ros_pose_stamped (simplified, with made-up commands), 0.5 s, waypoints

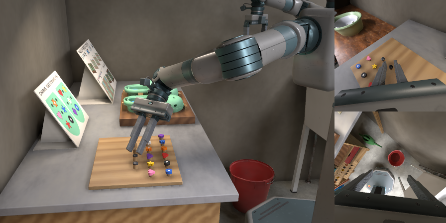R 507 -124 248, 0 0 -100, 0 -100 0, 128. L 194 814 53, -27 65 -71, 92 39 0, 27. Base. Camera -581 1276 501, 75 -57 -34, -60 -80 0
right_pose: {position: {x: 0.5070, y: -0.1241, z: 0.2482}, orientation: {x: 1.000, y: 0.000, z: -0.001, w: 0.001}}
right_gripper: {position: 0.1280}
left_pose: {position: {x: 0.1940, y: 0.8139, z: 0.0526}, orientation: {x: -0.511, y: -0.770, z: -0.212, w: 0.317}}
left_gripper: {position: 0.0266}
base: {forward: 0.0000, left: 0.0000, turn_left: 0.000}

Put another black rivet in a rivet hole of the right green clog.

right_pose: {position: {x: 0.5071, y: -0.1245, z: 0.2482}, orientation: {x: 1.000, y: 0.000, z: 0.000, w: 0.000}}
left_pose: {position: {x: 0.1940, y: 0.8139, z: 0.0426}, orientation: {x: -0.512, y: -0.770, z: -0.212, w: 0.316}}
base: {forward: 0.0001, left: 0.0000, turn_left: 0.000}
